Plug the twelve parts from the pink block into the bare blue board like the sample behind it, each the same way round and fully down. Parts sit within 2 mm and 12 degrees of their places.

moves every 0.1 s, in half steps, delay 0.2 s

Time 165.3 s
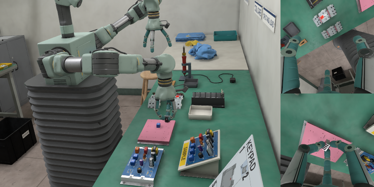C521 R519636527500600500460500408017t500484647i515508647m486508647e463560486 L516580627500600500474500403142t500582647i571459647m429459647e498537694

R455494354500580500500e418502430
R454498351500582500500
R454498351500584500500
R452498351500584500500
R452496351498584500500
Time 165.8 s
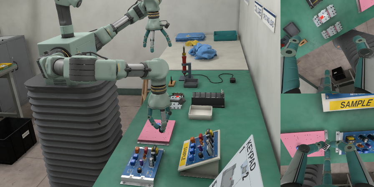C521 R510635497500600500417500444017t500484647i515508647m486508647e445561471 L516580627500600500474500403142t500582647i571459647m429459647e498537694

R454496351498582500500
R455496356498580500500
R457498366500576500500
R464498385500564500500
R469498411500552500500
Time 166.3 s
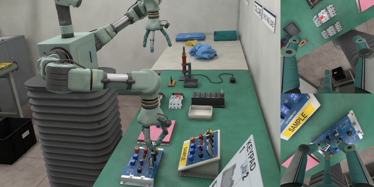C521 R500635466500600500400500501017t500484647i515508647m486508647e431563463 L515580627500600500474500403142t500582647i571459647m429459647e498537693

R480506441498534500500
R489522470498518500500
R495534489
R498534498i497499498m502497499
R498526502
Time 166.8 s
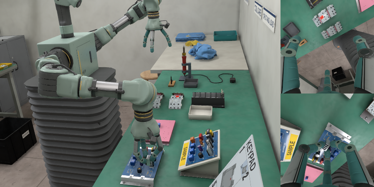C521 R496638453500600500403500525017t500484647i515508647m486508647e427566462 L515580627500600500474500403142t500582647i571459647m429459647e498537693

R498516502
R498508502
R498502502
hold
hold
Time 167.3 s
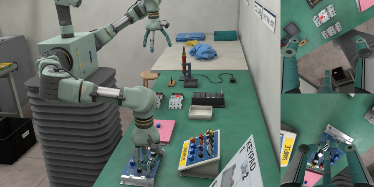C521 R496642453500600500403500525017t500484647i514509646m486508647e428568462 L515580627500600500474500403142t500582647i571459647m429459647e498537693

hold
Ri498498499m504498498
R499496504
hold
hold
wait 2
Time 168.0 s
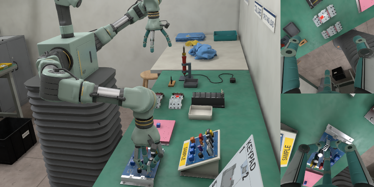C521 R497642454500600500403500525017t500484647i515509646m486508647e428568462 L515580627500600500474500403142t500582647i571459647m429459647e498537693

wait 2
R499500504
R499506504500498500500
R499508504500496500500
R498508502
R500504502
R498504502
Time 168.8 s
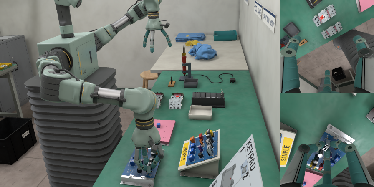C521 R497644454500600500403500524017t500484647i515509646m486508647e428569462 L516580627500600500474500403142t500582647i571459647m429459647e498537693

R498504502
R498504502
R498504502
R498502502
hold
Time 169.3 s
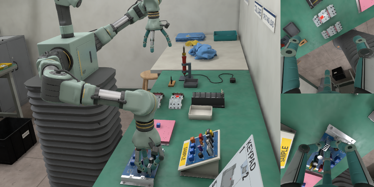C521 R497645454500600500403500523017t500484647i515509646m486508647e428570462 L515580627500600500474500403142t500582647i571459647m429459647e498537693

hold
hold
Rt500501499i499499499m502499499
Rt500501500i499500500m501500500
Rt500498500i501501500m499501500
Rt500497500i502501500m497501500
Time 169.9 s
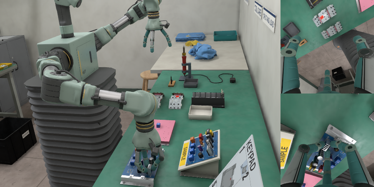C521 R497646454500600500403500523017t500484647i515509646m486508647e428570462 L515580627500600500474500403142t500582647i571459647m429459647e498537693

R498492502t500496500i504502500m496502500
R498486502t500495500m495502500
R498472502t500497500i501501500m497502500
R497462505500498500500
R501464522500486500500i500500501
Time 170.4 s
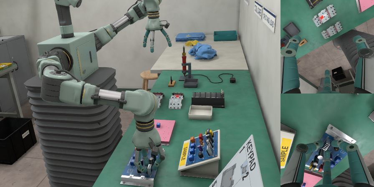C521 R497644454500600500403500523027t500478647i519511646m482510647e428569462 L516580627500600500474500403142t500582647i571459647m429459647e498537693

R504472546500470500500i500500501
R510484578500448500500
R514490606500428500500e527482512
R517494629500410500500
R519496645500398500500
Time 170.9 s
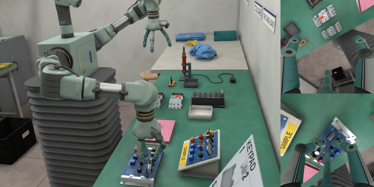C521 R498640465500600500400500498027t500478647i519511647m481511647e429566463 L515580627500600500474500403142t500582647i571459647m429459647e498537693

R519496656500392500500
R520496658500390500500
R520496660502390500500
R520498660502390500500
R520498658502390500500
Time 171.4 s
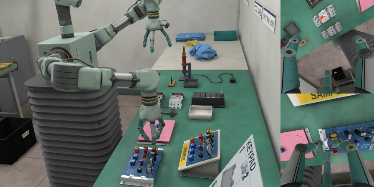C521 R503639496500600499430500429027t500478647i519511647m481511647e441562468 L516580627500600500474500403142t500582647i571459647m429459647e498537693

R519500656500392500500
R517508648500398500500
R516518634500406500500
R512524608502424500500
R508526582502442500500
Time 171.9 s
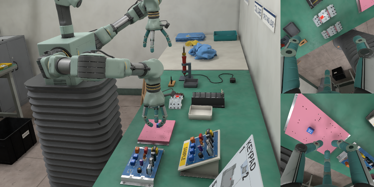C521 R508641528500600499500499400027t500478647i519511647m481511647e459560482 L516580627500600500474500403142t500582647i571459647m429459647e498537693

R505520550502464500500
R501514522
hold
hold
hold
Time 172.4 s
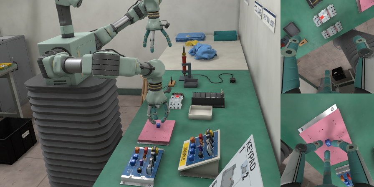C521 R509645539500600500527500404027t500478647i519511647m481511647e466563489 L516580627500600500474500403142t500582647i571459647m429459647e498537693

hold
hold
hold
hold
R498498498
hold
R498498498
R498498498
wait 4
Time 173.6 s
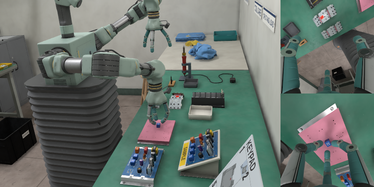C521 R509645538500600500526500404027t500478647i519511647m481511647e465563488 L516580627500600500474500403142t500582647i571459647m429459647e498537693

hold
R498504500
R498510500
R498516500
R498518500
R498516498
R498512498
R498506498
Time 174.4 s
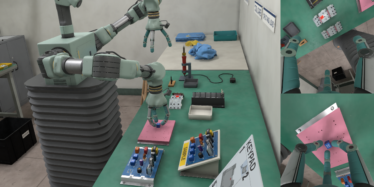C521 R509649538500600500526500404027t500478647i519511647m481511647e466565489 L516580627500600500474500403142t500582647i571459647m429459647e498537693

R498502500
hold
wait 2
Rt500505500i495497500m504497500
Rt500506500m505497500
Ri494496500
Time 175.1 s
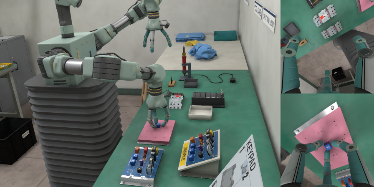C521 R510650538500600500526500404027t500478647i519511647m481511647e466566489 L516580627500600500474500403142t500582647i571459647m429459647e498537693

Rt500506499i494496499m505497499
Rt500503499i496497498
Ri496498497m504498498
hold
R498494498
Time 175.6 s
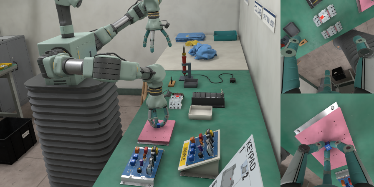C521 R509650538500600500526500404018t500483647i514508648m485509647e466566489 L516580627500600500474500403142t500582647i571459647m429459647e498537693

R497486497500504500500
R493472485500518500500
R487460468500536500500
R477452446500560500500
R471452425500582500500
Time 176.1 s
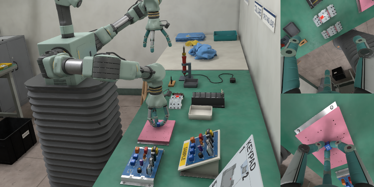C521 R509647537500600500521500402018t500483647i514508647m485509647e464564487 L516580627500600500474500403142t500582647i571459647m429459647e498537693

R465464408500604500500
R461480394500618500500
R458492389500624500500
R458496387500626500500e419512443
R458498387500628500500
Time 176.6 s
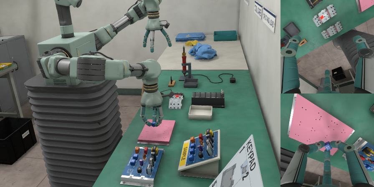C521 R503640520500600500456500410018t500483647i514508647m485509647e449563474 L515580627500600500474500403142t500582647i571459647m429459647e498537693

R458498387500628500500
R458498387500628502500
R458498387498628502500
R458496389498628500500
R458498389498628500500
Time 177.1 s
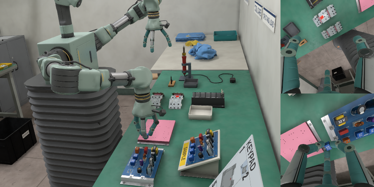C521 R494640495500600501402500482018t500483647i514508647m485509647e431566463 L515580627500600500474500403142t500582647i571459647m429459647e498537694

R458496389500628500500
R458498389500626500500
R460498396500620500500
R464498406498608500500
R471502425498588500500e470506495
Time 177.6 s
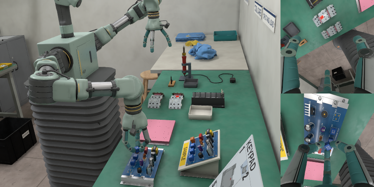C521 R486640472500600501427500568018t500483647i514508647m485509647e416570458 L515580627500600500474500403142t500582647i571459647m429459647e498537693

R477508444498568500500e485502497
R484516467500540500500
R493520485500520500500
R497518497
R498512500
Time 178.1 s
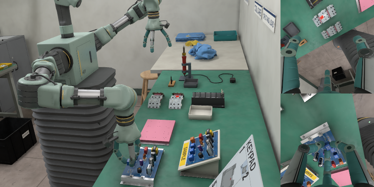C521 R481642458500600500472500596018t500483647i514508647m485509647e411571457 L515580627500600500474500403142t500582647i571459647m429459647e498537693

hold
hold
hold
hold
hold
R499496504
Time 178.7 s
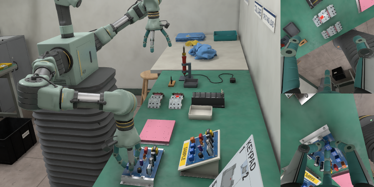C521 R480645457500600500474500597018t500483647i514508647m485509647e411572457 L515580627500600500474500403142t500582647i571459647m429459647e498537693

R499496506
hold
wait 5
R500500500500502500500
R500506500t500503498i497498499m503497498
R500508502500504500500
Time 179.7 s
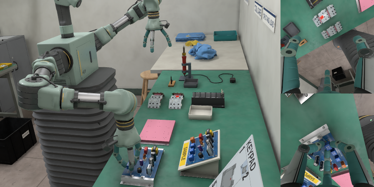C521 R481645458500600500474500597018t500483647i514508647m485509647e411572457 L515580627500600500474500403142t500582647i571459647m429459647e498537693

R498508502
R498506502
R498504502
R498504502
R498504502
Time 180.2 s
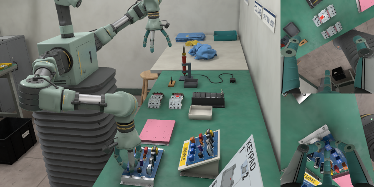C521 R481647458500600500476500597018t500483646i515508647m485508647e412573457 L515580627500600500474500403142t500582647i571459647m429459647e498537693

R498504502
R498502502
hold
hold
hold
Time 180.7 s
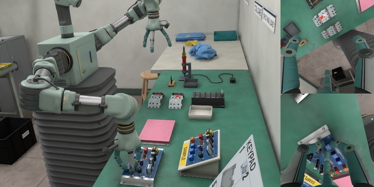C521 R481648458500600500476500597018t500483646i515508647m485508647e412573457 L515580627500600500474500403142t500582647i571459647m429459647e498537693

Rt500501499i498499499m502499499
R498496502t500499500i499500500m501500500
Rt500498500i501501500m499501500
R498494502t500497500i503502500m497501500
R498492502m497501500
R498486502
R498474502i502501500m499501500
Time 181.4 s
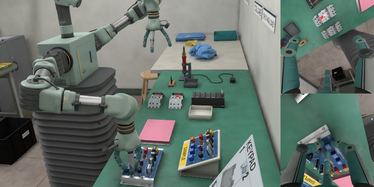C521 R481648458500600500476500597023t500480646i517510647m483509647e412573457 L515580627500600500474500403142t500582647i571459647m429459647e498537693

R498462502
R498452502
R496446501i500500499
R483436496
R464428488
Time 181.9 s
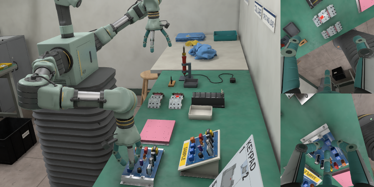C521 R481641458500600500476500597026t500480646i518511647m482510647e411571457 L515580627500600500474500403142t500582647i571459647m429459647e498537693

R439424477
R419424469
R401426461
R390430457
R390438457
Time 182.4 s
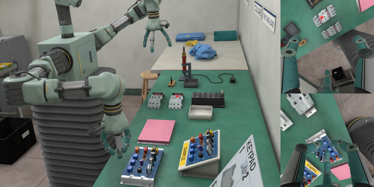C521 R468626453500600500476500597025t500480646i518510646m482510647e398568456 L515580627500600500474500403142t500582647i571459647m429459647e498537693

R397446462
R417458470
R437468477
R462482486
hold
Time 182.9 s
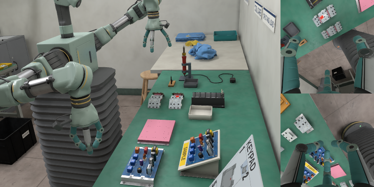C521 R449616445501600501476500597025t500480646i518510646m482510647e381572458 L515580627500600500474500403142t500582647i571459647m429459647e498537693

hold
hold
hold
hold
hold
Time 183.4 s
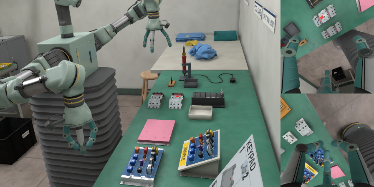C521 R447615444500600501476499597025t500480646i518510646m482510647e379572458 L516580627500600500474500403142t500582647i571459647m429459647e498537693

hold
hold
hold
hold
hold
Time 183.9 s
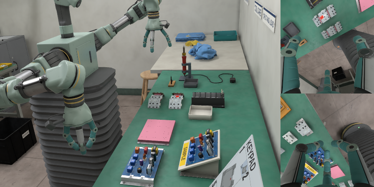C521 R447615444500600501476499597025t500480646i518510646m482510647e379572458 L515580627500600500474500403142t500582647i571459647m429459647e498537693

done
